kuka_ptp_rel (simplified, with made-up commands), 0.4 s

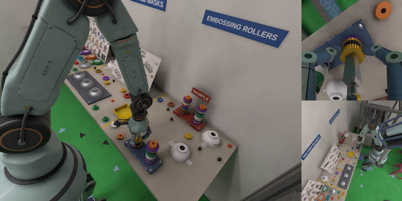R joints 15 21 136 7 17 -50, 312 -89 79, 1 0 -100, 88 48 1, 44, tips 0 -30 146, 26 16 146, -25 16 146. Torso joints 288. Base. Camera 24 -400 678, 57 51 -65, 73 -67 11

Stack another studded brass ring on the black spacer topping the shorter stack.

PTP_REL {A1 -0.03, A2 1.74, A3 -0.25, A4 0.71, A5 -1.46, A6 -0.70}
GRIP(29.1)
SET_thumb({thumb_x 0.0, thumb_y -2.8, thumb_z 1.0})
SET_index({index_x 3.9, index_y 2.0, index_z 1.6})
SET_middle({middle_x -3.9, middle_y 1.7, middle_z 1.6})
